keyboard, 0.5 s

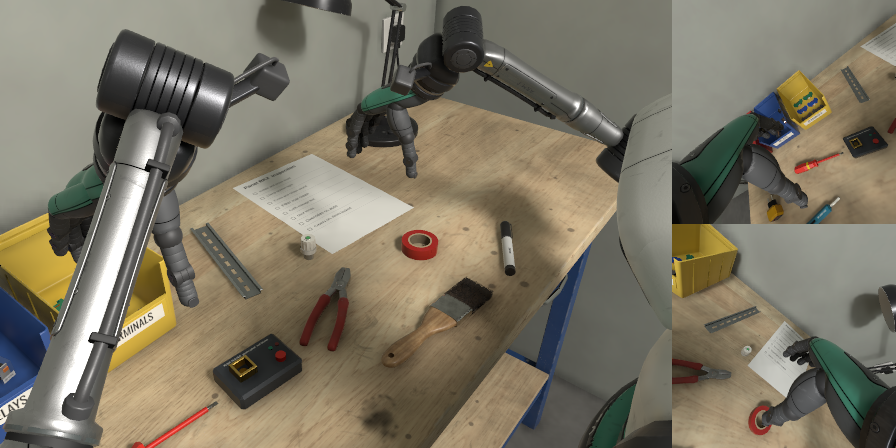R 63 431 788, 0 100 0, -77 0 64, 91, tips 15 -6 124, 21 99 126, 4 100 125, -12 100 122, -28 100 105. L -173 332 414, 0 100 0, 77 0 -63, 96, tips 15 12 123, 21 -106 124, 4 -106 125, -13 -107 122, -28 -104 102. Camera 626, -1 57 82, 100 1 0

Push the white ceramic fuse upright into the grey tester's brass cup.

R> a85 f46 w7 x43 thumb 0 18 0 index 0 -18 0 middle 0 -18 0 ring 0 -18 0 little 0 -12 3
